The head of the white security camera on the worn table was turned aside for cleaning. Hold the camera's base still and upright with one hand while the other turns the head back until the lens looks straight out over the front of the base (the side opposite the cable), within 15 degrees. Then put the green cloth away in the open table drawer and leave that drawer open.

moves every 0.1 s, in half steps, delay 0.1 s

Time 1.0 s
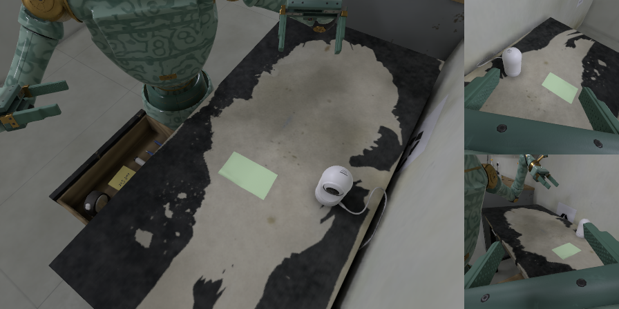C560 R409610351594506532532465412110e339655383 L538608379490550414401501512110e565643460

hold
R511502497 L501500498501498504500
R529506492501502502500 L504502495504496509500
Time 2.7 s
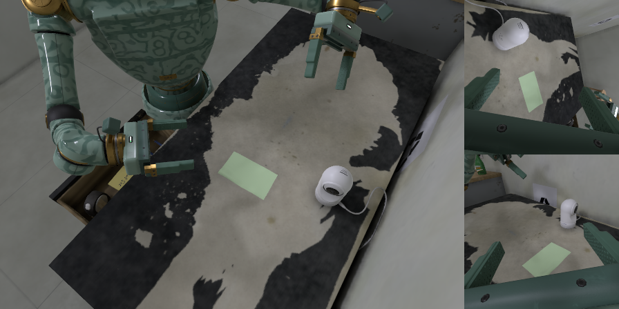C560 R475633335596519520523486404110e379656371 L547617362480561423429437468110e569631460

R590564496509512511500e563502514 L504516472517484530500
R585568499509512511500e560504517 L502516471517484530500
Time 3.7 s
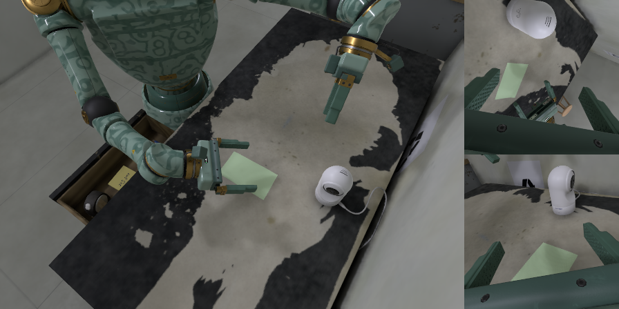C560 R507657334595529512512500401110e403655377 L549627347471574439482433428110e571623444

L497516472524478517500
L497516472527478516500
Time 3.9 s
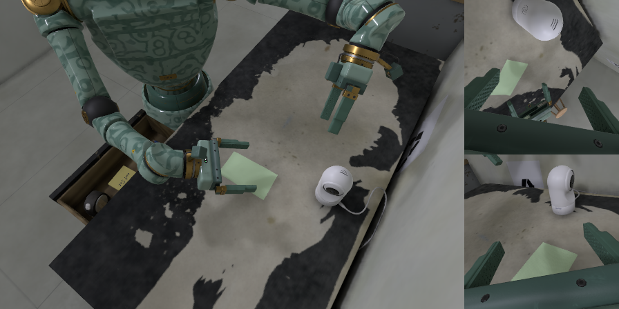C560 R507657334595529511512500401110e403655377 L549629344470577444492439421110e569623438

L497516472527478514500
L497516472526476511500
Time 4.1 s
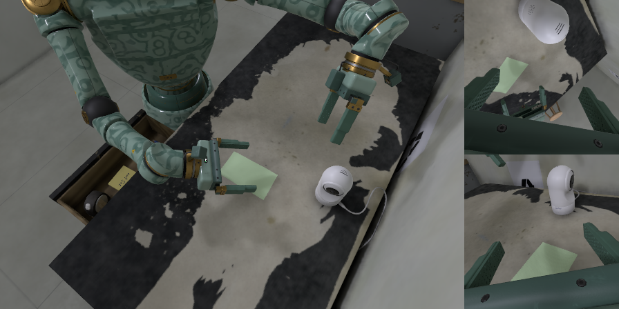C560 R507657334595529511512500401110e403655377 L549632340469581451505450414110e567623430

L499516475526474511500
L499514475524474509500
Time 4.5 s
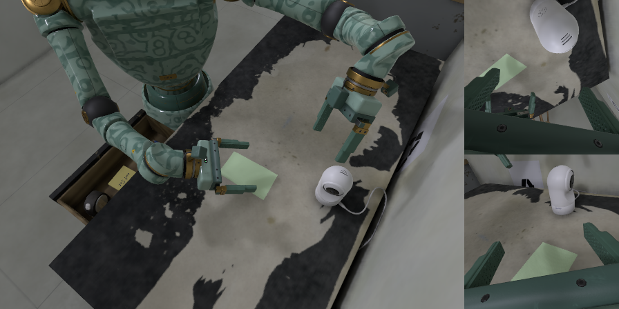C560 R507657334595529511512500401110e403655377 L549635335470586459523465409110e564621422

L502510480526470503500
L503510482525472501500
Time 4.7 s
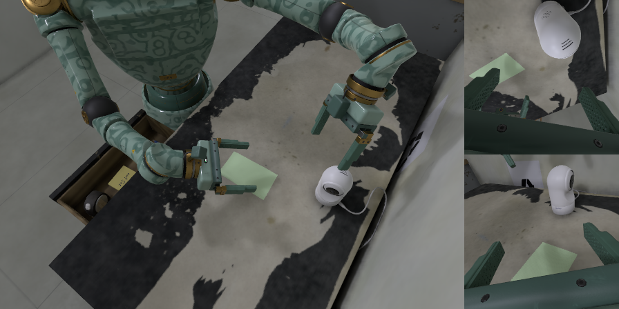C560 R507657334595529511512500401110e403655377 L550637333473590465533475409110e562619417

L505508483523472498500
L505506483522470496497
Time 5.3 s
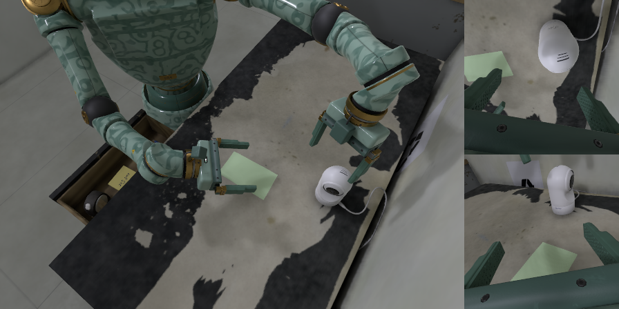C560 R507657334595529511512500401110e403655377 L552639327485597483564497423105e553610403

L511498489517468490500
L511498489518468488496
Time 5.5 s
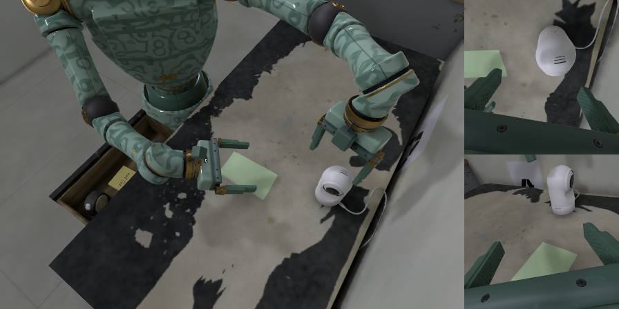C560 R507657334595529511512500401110e403655377 L553639326489598486571498429105e552609402

L511498491516468488500
L511496491514470487500
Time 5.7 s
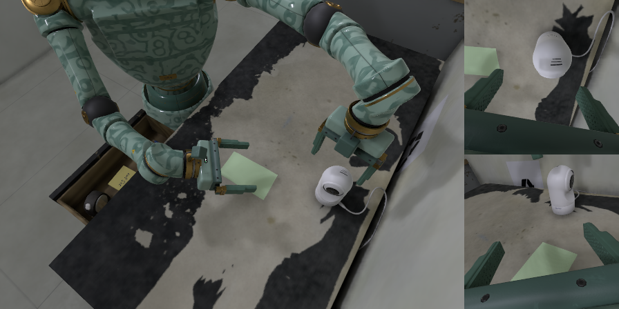C560 R507657334595529511512500401110e403655377 L554639325493599492579500438101e548606398

L510496494511474491500
L505496495508482494500
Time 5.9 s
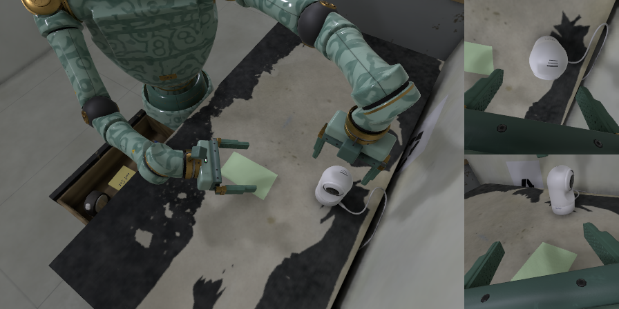C560 R507657334595529511512500401110e403655377 L555639324498600497585500447101e544604394

L504498499505490495500
hold
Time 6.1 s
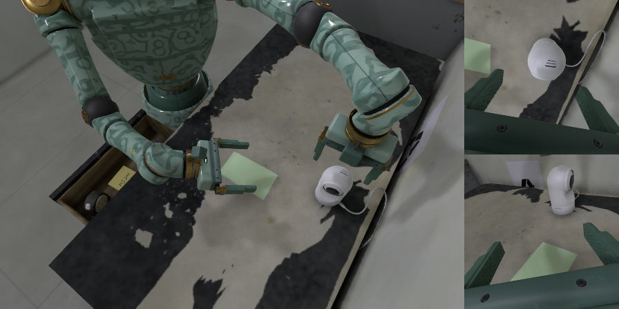C560 R507657334595529511512500401110e403655377 L556639323499600499588500452101e540602392

hold
hold
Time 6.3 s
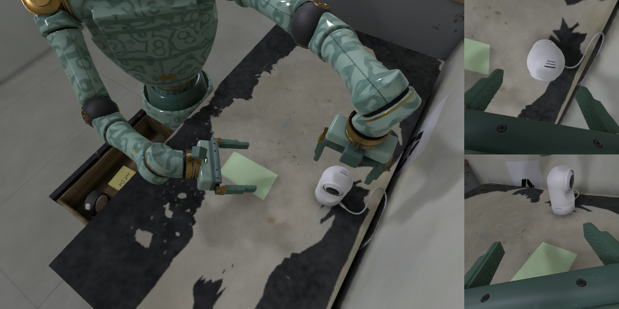C560 R507657334595529511512500401110e403655377 L556639324500600500588500453101e539601391

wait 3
R499496502
L499496502
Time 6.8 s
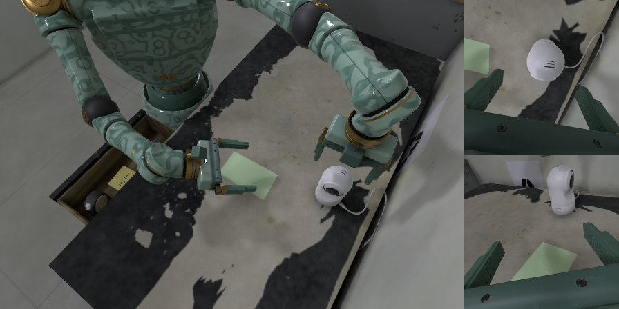C560 R507657334595529511512500401110e403655377 L556639324500600500588500453101e539601391

hold
hold
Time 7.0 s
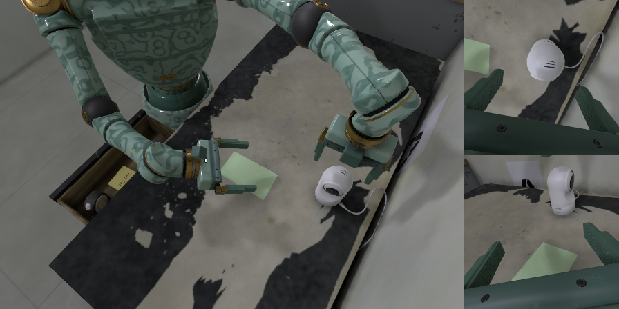C560 R507657334595529511512500401110e403655377 L556639324500600500588500453101e539601391

L499502502500500500496
L499516502
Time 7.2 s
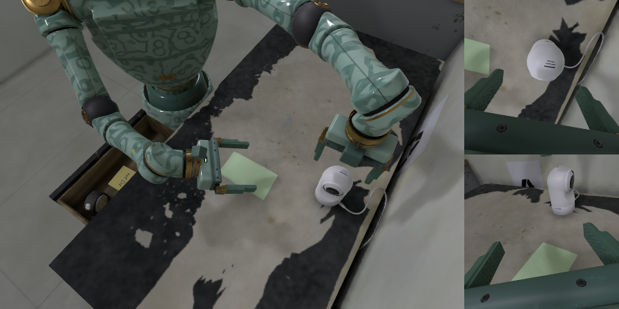C560 R507657334595529511512500401110e403655377 L556639324500600500588500453100e539601391

L503536503499500502495
L507558506
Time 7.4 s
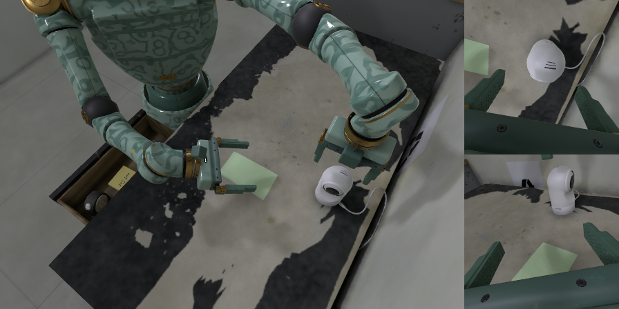C560 R507657334595529511512500401110e403655377 L556641324500600500588500453092e540602392

L509574507500500500496
L507578506
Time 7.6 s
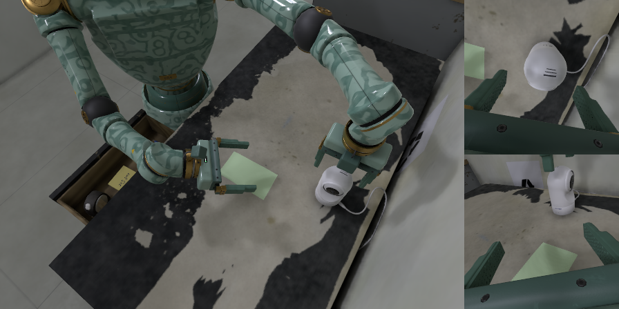C560 R507657334595529511512500401110e403655377 L557648324500600500588500453088e541606393

L505570504498500501500
L501554502
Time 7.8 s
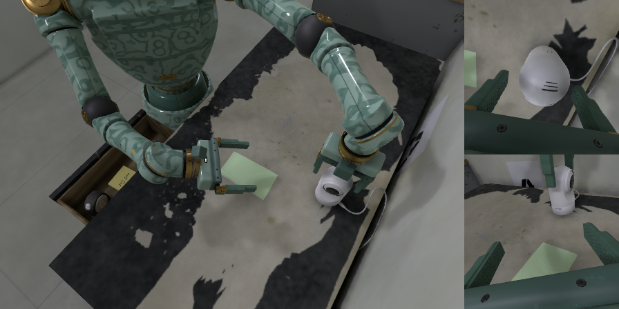C560 R507657334595529511512500401110e403655377 L558656325500600501588500453088e543611394

L499536502
L499516502500500500500
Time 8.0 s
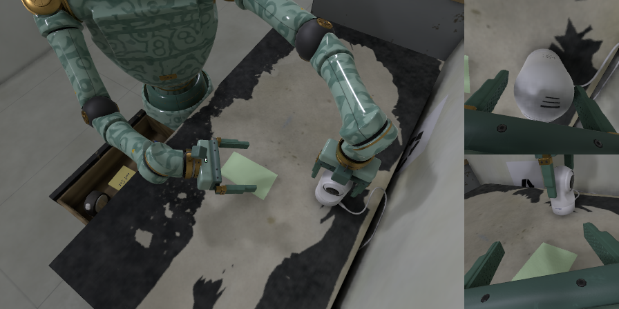C560 R507657334595529511512500401110e403655377 L558662325500600500588500453088e544614395

L499506502
hold
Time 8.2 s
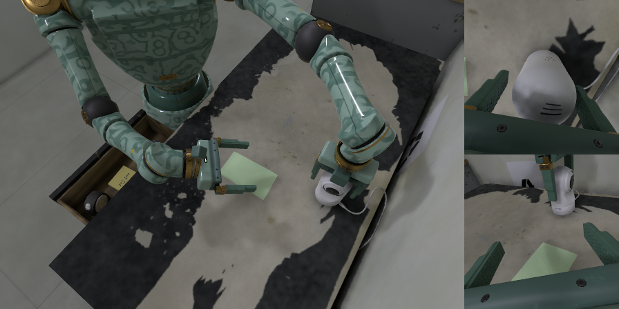C560 R507657334595529511512500401110e403655377 L558663325500600500588500453088e544615395

L500498500500500500460
L500496500500500500460
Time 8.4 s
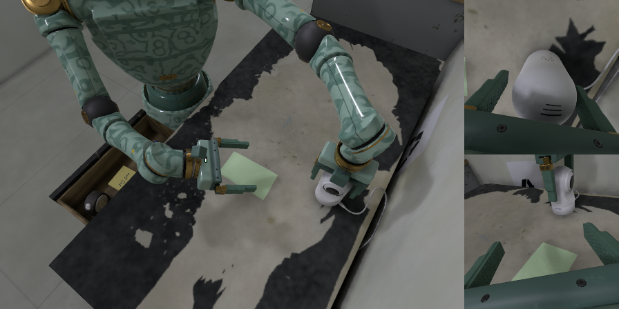C560 R507657334595529511512500401110e403655377 L558663325500600500588500453074e544615395

L499496502500500500460
L498498501500500500490
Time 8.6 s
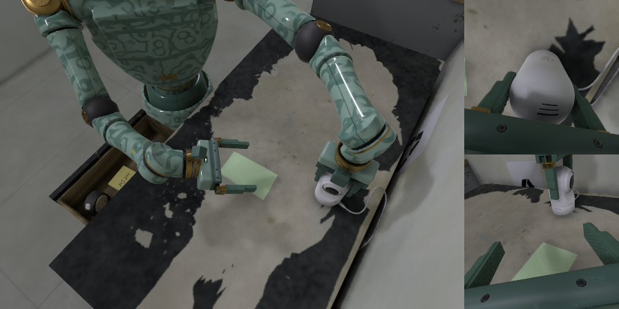C560 R507657334595529511512500401110e403655377 L558663325500600500588500453070e544615395

L499498502500500500490
L499498502500500500490
hold
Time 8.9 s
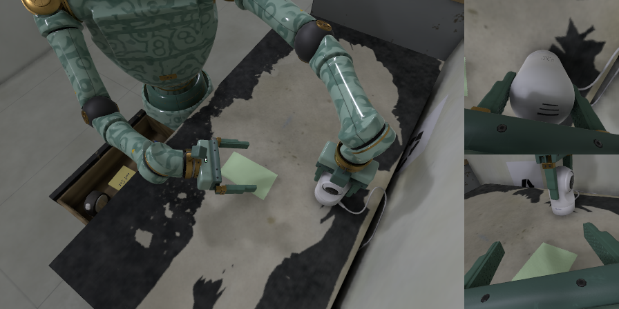C560 R507657334595529511512500401110e403655377 L558663325499600500588501453070e544615395

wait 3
L498480501
L491466504
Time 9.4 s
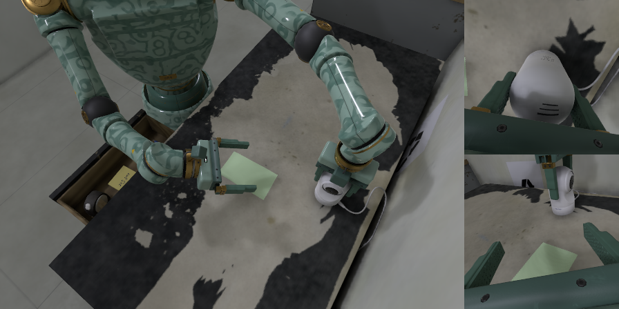C560 R507657334595529511512500401110e403655377 L558662325499600500588501453070e544615395

L470466510498498499500
L447478520498496499500
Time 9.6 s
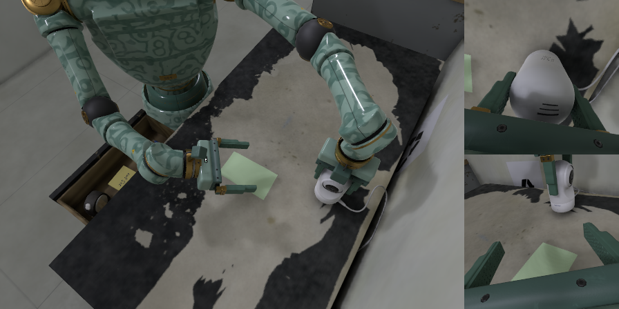C560 R507657334595529511512500401110e403655377 L557659325500600500588500453070e544614395

L432488527500494500500
L425494529502494501500
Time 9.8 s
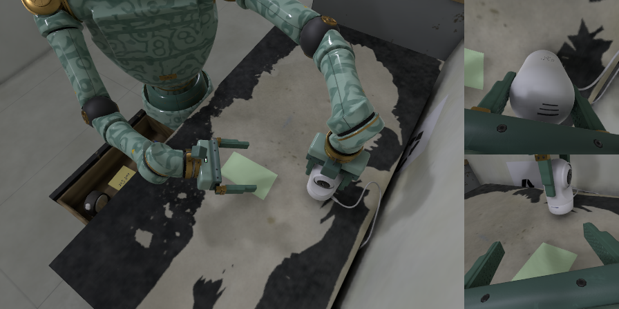C560 R507657334595529511512500401110e403655377 L550658327500600499589499454070e547615398

L423498528502494501500
L423498528502494501500
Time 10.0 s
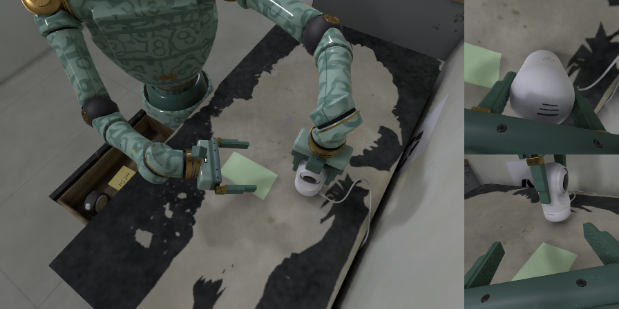C560 R507657334595529511512500401110e403655377 L543658330500600499590499456070e549615400

L425498529501494502500
L428496527499494502500
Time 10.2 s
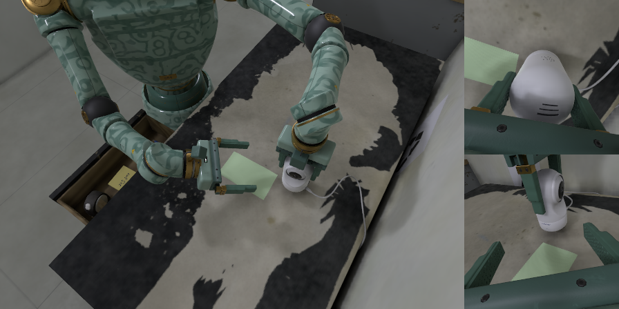C560 R507657334595529511512500401110e403655377 L535658332500600500591500459070e550615401

L440496522
L456496515500498500500
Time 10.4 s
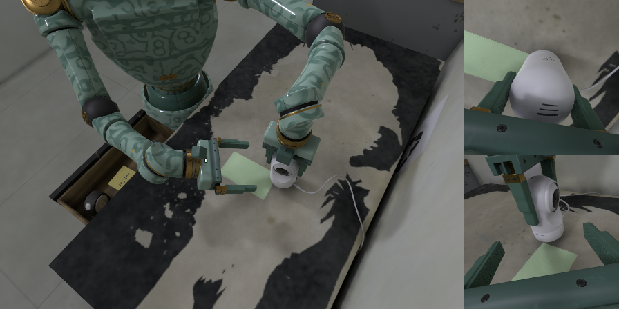C560 R507657334595529511512500401110e403655377 L526658335500600499592500461070e551615401

L477498508502498501500
hold
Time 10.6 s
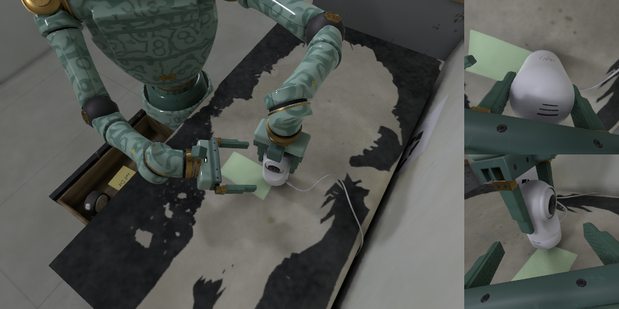C560 R507657334595529511512500401110e403655377 L524658336500600500592500461070e551615401

hold
hold
R512514503500500500496
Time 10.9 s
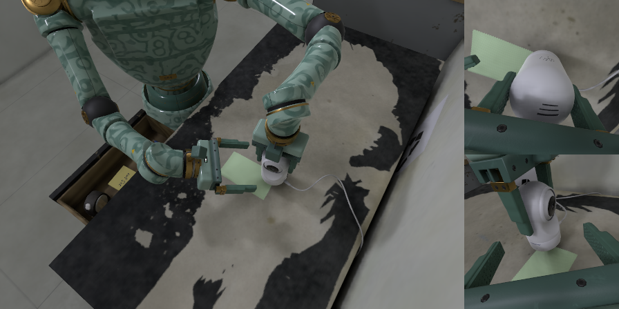C560 R507657334595529511512500401110e403655377 L523658336500600500592500461070e550615401

R526532505500500500491
R540544507
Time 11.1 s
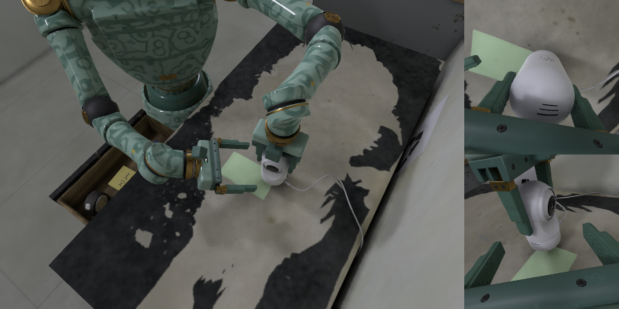C560 R508659335595529511512500401101e405655378 L523658336500600500592500461070e550615401

R545548509
R547540509
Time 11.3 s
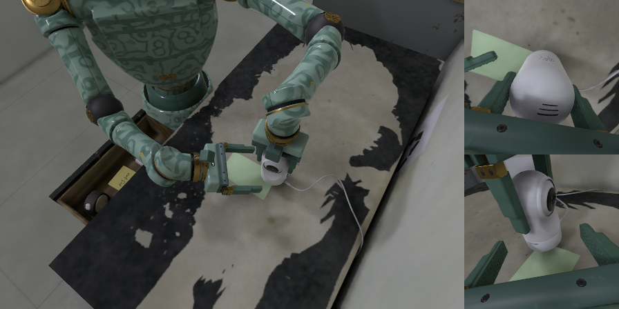C560 R512663335595529512512500401101e407654378 L523658336500600500592500461070e550615401

R544530506
R538518505
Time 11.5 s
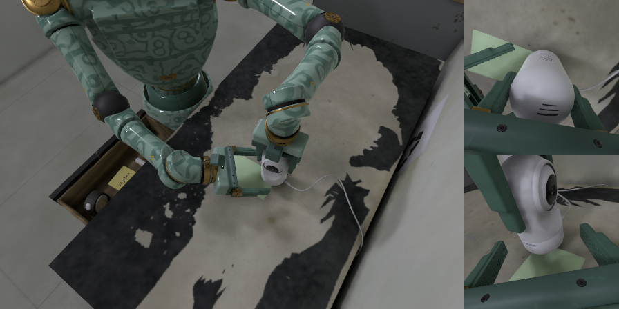C560 R518668336595529512512500401101e414650380 L523658336500600500592500461070e550615401

R530512504
R518504503500502500500
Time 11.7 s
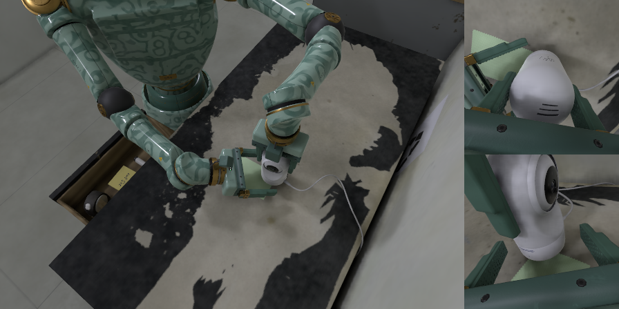C560 R521670337595529512512500401101e416649380 L523658336500600500592500461070e550615401

hold
hold
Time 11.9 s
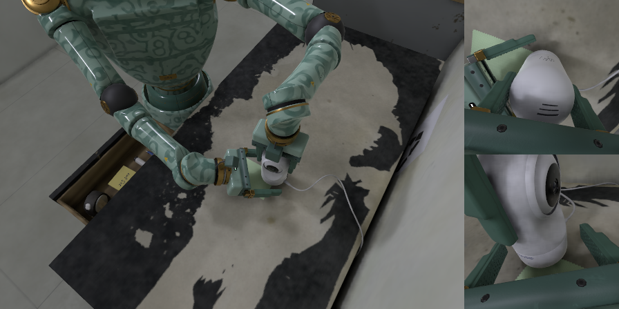C560 R523671337595529511512500401101e419647380 L523658336500600500592500461070e550615401

R498498499500500500460
R500498500500500500460
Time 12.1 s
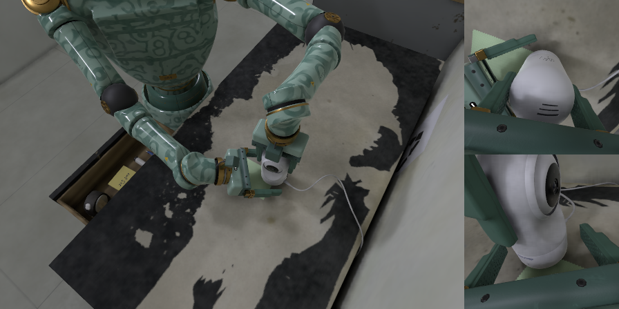C560 R523671337595529511512500401101e419647380 L523658336500600500592500461070e550615401

R499498502500500500460
R500498500500500500460
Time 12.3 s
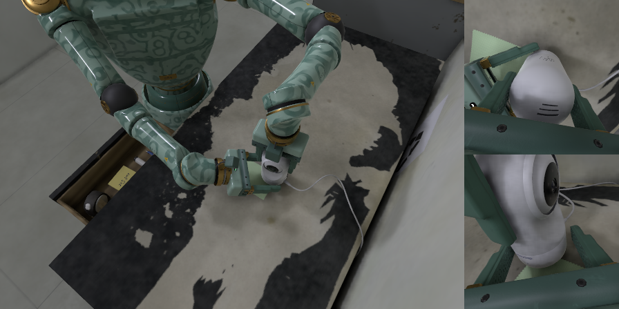C560 R523671337595529511512501401066e419647380 L524658336500600500592500461070e550615401

R500498500500500500490
R500498500500500500490
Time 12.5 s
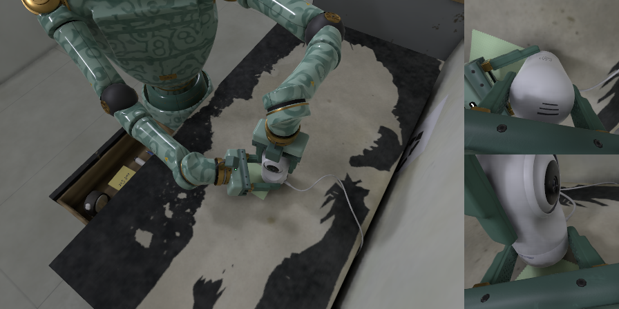C560 R523671337595529511512500401066e419647380 L523658336500600500592500461070e550615401

R499498502500500500490
hold
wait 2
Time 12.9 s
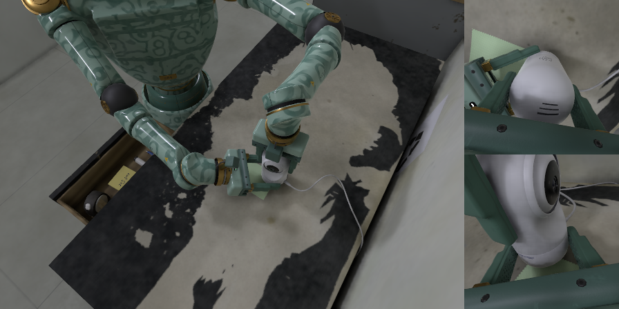C560 R523671337595529511512501401066e419647380 L523658336500600500592500461070e550615401

hold
L498496501499512502500
L498496501499524502500
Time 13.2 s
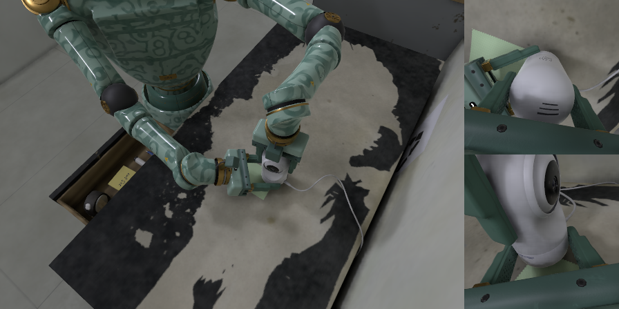C560 R523671337595529511512500401066e419647380 L523658336500600500592500461070e550615401

L498498501500540500500
L498498501500556500500
